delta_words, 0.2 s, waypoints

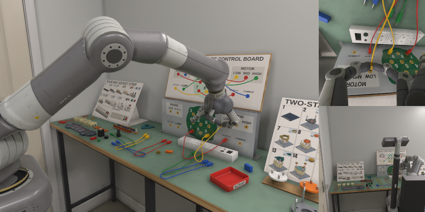R 267 278 863, 28 84 46, -77 -8 63, 4, tips 0 -16 159, 30 125 156, 0 12 160, -30 123 158. Base. Camera 416, 0 22 98, 100 1 0

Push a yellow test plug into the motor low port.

R right 4 up 1 away 3 close 4t500514491i500500500m500479487
